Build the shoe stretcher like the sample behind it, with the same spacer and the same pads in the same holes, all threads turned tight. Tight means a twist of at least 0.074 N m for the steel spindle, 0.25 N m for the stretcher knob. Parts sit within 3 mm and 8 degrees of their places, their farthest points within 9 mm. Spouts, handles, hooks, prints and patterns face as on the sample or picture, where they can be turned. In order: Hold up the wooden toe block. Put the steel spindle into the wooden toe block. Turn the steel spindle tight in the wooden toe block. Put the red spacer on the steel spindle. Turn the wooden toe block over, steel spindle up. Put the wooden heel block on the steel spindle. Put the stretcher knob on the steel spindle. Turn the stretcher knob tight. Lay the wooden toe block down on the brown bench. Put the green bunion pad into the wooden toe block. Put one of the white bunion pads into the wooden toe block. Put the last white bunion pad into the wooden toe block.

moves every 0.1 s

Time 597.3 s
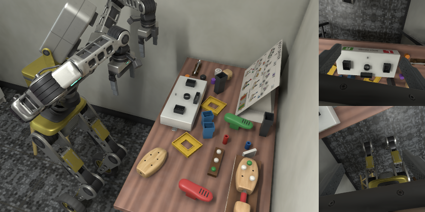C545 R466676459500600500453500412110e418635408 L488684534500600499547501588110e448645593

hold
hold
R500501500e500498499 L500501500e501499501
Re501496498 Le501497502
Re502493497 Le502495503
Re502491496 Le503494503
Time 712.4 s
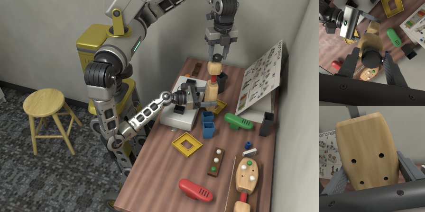C545 R562708478600500507507500400083e451727434 L557658478499600500598501520046e538610547

L499500500500445500500e491488499
L499500500501444500500
L499499500501444500500e490488497
L500500500500444500500
L500500500500444500500
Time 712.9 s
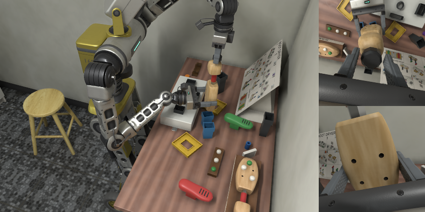C545 R562708478600500507507500400083e451727434 L557658478499600500531500595046e533604546

L500500499500445500500
L500500499501445500500e498499499
L500500500501444500500e501502500
L500500501500444500500e500501501
L500499501500444499500e500500501
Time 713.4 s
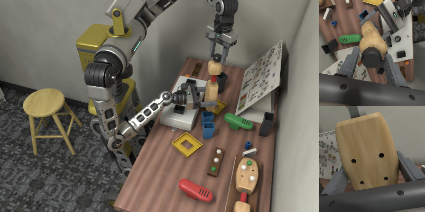C545 R562708478600501507507500400083e451727434 L557658478499600500425499566046e531603545

L500499500501444500500
L500500500501444500500
L500500500500457500500
L499500500500480500500
L500500500500495500500
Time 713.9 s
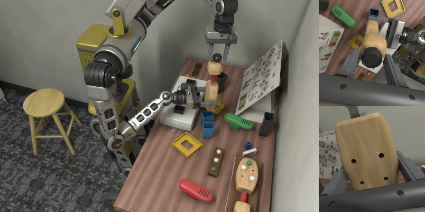C545 R562708479600500507507500400083e451727433 L557658477499600500400499501046e529601544

L500500500
hold
L499499501500500500481
hold
L500500500
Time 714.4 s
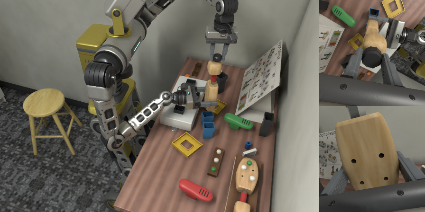C545 R562708479600500507507500400083e451727433 L557658478499600500400499501035e529601544

hold
L500500500500512500500
L500500500500534500500
L500500500499549500490e509508504
L500500500499553500500
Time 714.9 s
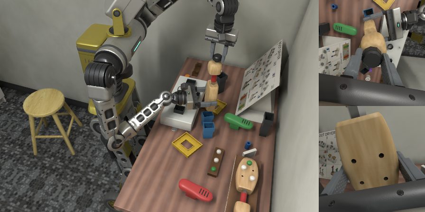C545 R562708478600501507507500400083e451727434 L557658478499600500415499552035e532604545

L499500500499554500500
L499501500499554500500e510511503
L500500500499554500500
L499500499499554500500
L499500500499554501500e508510501
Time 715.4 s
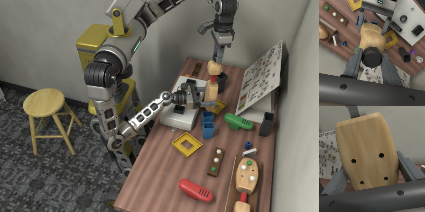C545 R562708478600500507507500400083e451727433 L557658478500600500500500600035e537610547

L499500500499554501500
L499500500499554501500
L499500499500554501500e507510500
L500500500500553501500
L499500500500554501500
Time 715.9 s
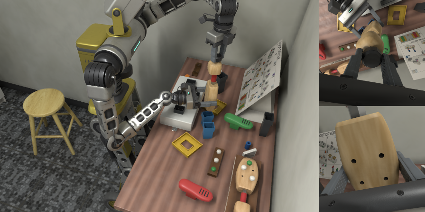C545 R562708478600501507507500400083e451727434 L557658477500600500585500553035e541615547

L499501500500554501500e505510500
L499501500500554501500
L499500500500554501500
L499500501500554501500e504507499
L499500501500554501500
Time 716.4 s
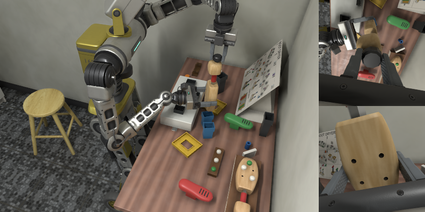C545 R562708479600501507507500400083e451727434 L557658478500600499589500455035e544620547

L499500500501554501500
L499500500501554501500e503508496
L500500500501554501500e500501498
L499500501501554501500e499498500
L499500501501553500500
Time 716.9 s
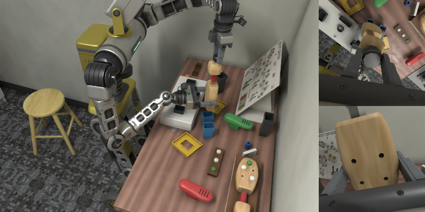C545 R562708479600501507507500400083e451727434 L557658477499600499508499400035e545623546

L499500501501554500500e499499499
L500501501501554500500e498497499
L500500501500554500500
L500500501501554500500e503507497
L500500500501542500500
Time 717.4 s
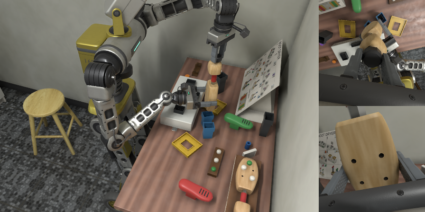C545 R562708479600500507507500400083e451727434 L557658477499600499421499439035e545624546

L500500500501520500500
hold
hold
L499500500500500499511
L499500500
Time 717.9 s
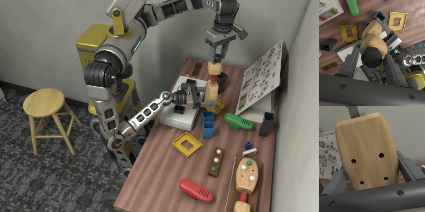C545 R562708478600500507507500400083e451727434 L557658477499600499415499447046e546625546

hold
hold
L500500500501496500500
L500500500501477500500e498496500
L500500500500457500500
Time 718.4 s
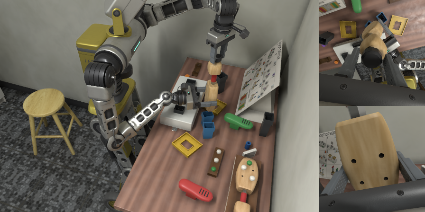C545 R562708478600500507507500400083e451727434 L557658477499600500430500428046e545624545

L499499500500447500500e496491503
L499500501500445500500
L500499500500445500500e496491502
L500500500500445500500
L500500500500445500500e495490501
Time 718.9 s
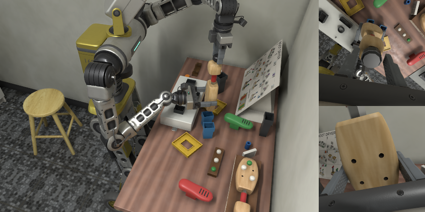C545 R562708478600500507507500400083e451727434 L557658477499600500526500403046e544620547

L499500500501445500500
L499499500501445500500
L500500500500446500500e494490501
L500500500500446500500
L499499501500445500500e493488500
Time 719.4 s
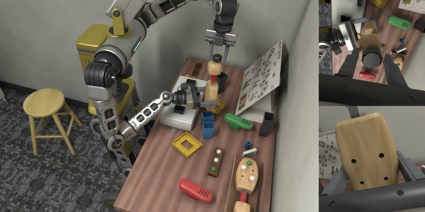C545 R562708479600500507507500400083e451727433 L557658477499600500596501473046e540615547

L500500500500445500500
L500500500501445500500
L500500500501445500500e492489498
L500499500500446500500
L499499500500446500500e491488499
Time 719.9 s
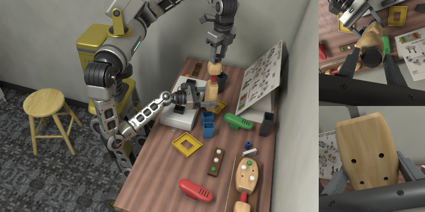C545 R562708478600500507507500400083e451727434 L557658477499600500572501569046e537609546

L499500500500445500500
L499500500501445500500e489488497
L500500500501445500500
L500499500500445500500
L500500500500446500500e495496500
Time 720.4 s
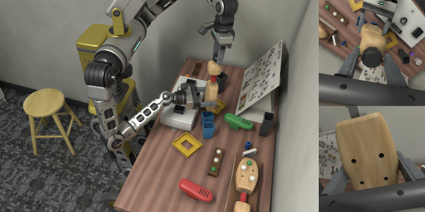C545 R562708478600500507507500400083e451727434 L557658477499600500477500597046e531603545

L500500501501446500500e499500500
L500500500501445500500e502502501
L499500500500445499500
L500500500500449499500
L499499500500468500500
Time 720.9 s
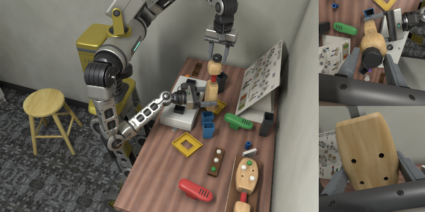C545 R562708478600500507507500400083e451727434 L557658477499600500407499536046e530602544

hold
hold
hold
L500500500500500500481
hold
hold
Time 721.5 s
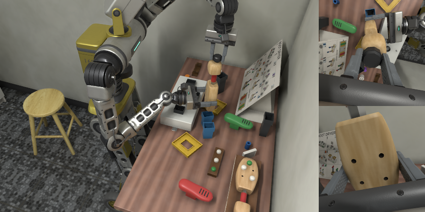C545 R562708478600501507507500400083e451727434 L557658477499600500405499532034e530601544

hold
L499500500500513500500
L499500500500535500492
L500500500500550500500
L500500501500554500500e511512504
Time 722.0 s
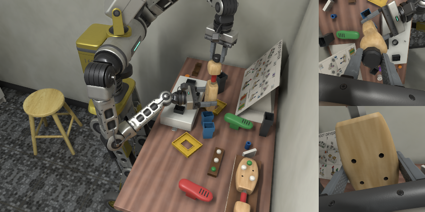C545 R562708478600500507507500400083e451727434 L557658477499600500429499570034e533605545

L500500500499554500500
L499500500499555500500e509510502
L500501500500555501500
L500500500500555501500
L500500500499555501500e508511502
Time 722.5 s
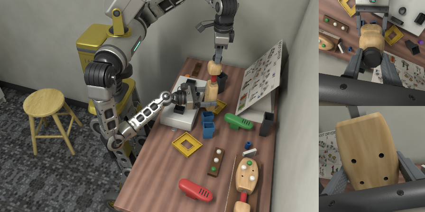C545 R562708478600501507507500400083e451727434 L557658477499600500524500597034e538611546

L499500500499555501500
L499500500499555500500e506509500
L499501500500555501500
L499500500500555501500
L499500500499555501500e506509500
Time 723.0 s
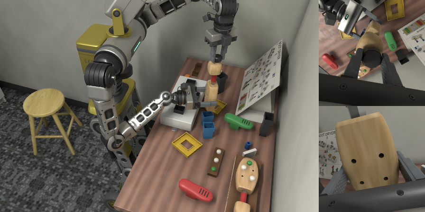C545 R562708478600501507507500400083e451727433 L557658477500600500596500528034e542617547

L499500500499555501500
L499500500500555501500
L499501500500555501500e504508499
L499500500500555501500
L499500500500555501500
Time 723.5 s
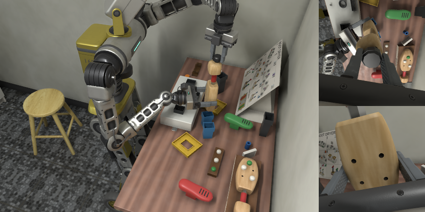C545 R562708478600501507507500400083e451727434 L557658477500600500573500432034e544621547

L499500500500555501500e504509497
L499500500500555501500e500500499
L499500501500555501500e499498500
L499500501500555501500
L499500500501555500500e500500499
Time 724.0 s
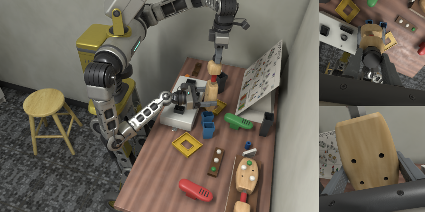C545 R562708479600501507507500400083e451727434 L557658478499600499478499402034e545624546

L500500500501555500500e499497499
L499500500500555500500
L500501501500543500500e502505498
L500501501501521500500
hold
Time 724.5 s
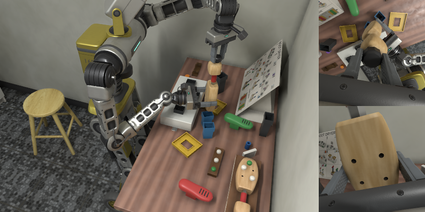C545 R562708479600500507507500400083e451727434 L557659477499600499415499448034e545624546

hold
hold
L500500500501500500512
hold
hold
